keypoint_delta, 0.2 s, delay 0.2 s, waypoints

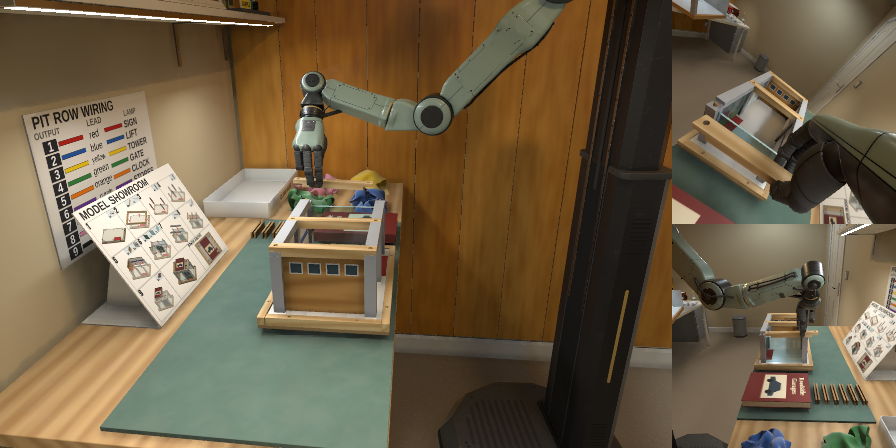R -64 355 1276, 0 100 -1, -15 -1 -99, 18, tips 20 36 149, 31 73 150, 9 73 150, -13 52 68. Base. Camera 581, -1 36 93, 100 3 0

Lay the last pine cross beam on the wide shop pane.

R504498500497499486501499513t503526491i498488496m498488495r500500500
